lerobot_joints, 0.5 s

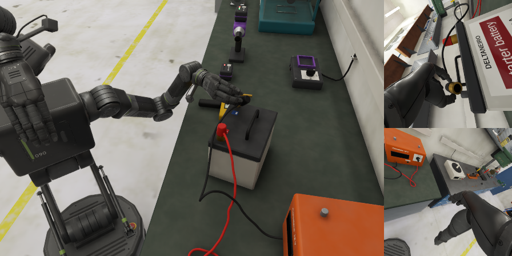R joints 150 7 -71 73 -81 113 -110, 367 27 1303, 0 0 -100, 100 0 0, 96, tips 15 -12 123, 21 106 124, 4 106 125, -13 107 122, -28 104 102. L joints -14 47 81 122 79 -57 -74, 334 616 1105, 70 68 -22, -71 63 -33, 40, tips 15 -22 124, 21 -68 126, 4 -87 125, -12 -61 122, -28 -90 109. Torso joints 200. Camera 960 50 1731, -63 38 -68, 53 85 -1
{"right_j1.pos": 149.6, "right_j2.pos": 7.2, "right_j3.pos": -71.5, "right_j4.pos": 73.2, "right_j5.pos": -80.9, "right_j6.pos": 113.2, "right_j7.pos": -109.6, "right_grip.pos": 100, "right_thumb_x.pos": 14.9, "right_thumb_y.pos": -12.0, "right_thumb_z.pos": 123.1, "right_index_x.pos": 21.1, "right_index_y.pos": 105.6, "right_index_z.pos": 124.2, "right_middle_x.pos": 3.9, "right_middle_y.pos": 106.3, "right_middle_z.pos": 125.3, "right_ring_x.pos": -12.6, "right_ring_y.pos": 106.7, "right_ring_z.pos": 121.6, "right_little_x.pos": -28.2, "right_little_y.pos": 104.4, "right_little_z.pos": 102.2, "left_j1.pos": -14.2, "left_j2.pos": 46.6, "left_j3.pos": 80.7, "left_j4.pos": 121.8, "left_j5.pos": 79.1, "left_j6.pos": -57.4, "left_j7.pos": -74.3, "left_grip.pos": 42, "left_thumb_x.pos": 15.3, "left_thumb_y.pos": -22.3, "left_thumb_z.pos": 124.4, "left_index_x.pos": 21.5, "left_index_y.pos": -68.1, "left_index_z.pos": 126.2, "left_middle_x.pos": 3.9, "left_middle_y.pos": -87.5, "left_middle_z.pos": 125.3, "left_ring_x.pos": -12.2, "left_ring_y.pos": -60.7, "left_ring_z.pos": 122.1, "left_little_x.pos": -27.6, "left_little_y.pos": -90.3, "left_little_z.pos": 108.8, "t1.pos": 199.7}

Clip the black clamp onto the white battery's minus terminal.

{"right_j1.pos": 149.6, "right_j2.pos": 7.2, "right_j3.pos": -71.5, "right_j4.pos": 73.2, "right_j5.pos": -80.9, "right_j6.pos": 113.2, "right_j7.pos": -109.6, "right_grip.pos": 100, "right_thumb_x.pos": 14.9, "right_thumb_y.pos": -12.0, "right_thumb_z.pos": 123.1, "right_index_x.pos": 21.1, "right_index_y.pos": 105.6, "right_index_z.pos": 124.2, "right_middle_x.pos": 3.9, "right_middle_y.pos": 106.3, "right_middle_z.pos": 125.3, "right_ring_x.pos": -12.6, "right_ring_y.pos": 106.7, "right_ring_z.pos": 121.6, "right_little_x.pos": -28.2, "right_little_y.pos": 104.3, "right_little_z.pos": 102.2, "left_j1.pos": -14.2, "left_j2.pos": 46.6, "left_j3.pos": 80.6, "left_j4.pos": 121.8, "left_j5.pos": 79.1, "left_j6.pos": -57.4, "left_j7.pos": -74.3, "left_grip.pos": 19, "left_thumb_x.pos": 16.3, "left_thumb_y.pos": -40.4, "left_thumb_z.pos": 120.3, "left_index_x.pos": 21.0, "left_index_y.pos": -55.5, "left_index_z.pos": 122.9, "left_middle_x.pos": 3.9, "left_middle_y.pos": -81.7, "left_middle_z.pos": 125.3, "left_ring_x.pos": -12.6, "left_ring_y.pos": -69.8, "left_ring_z.pos": 121.6, "left_little_x.pos": -27.7, "left_little_y.pos": -89.4, "left_little_z.pos": 108.8, "t1.pos": 199.8}
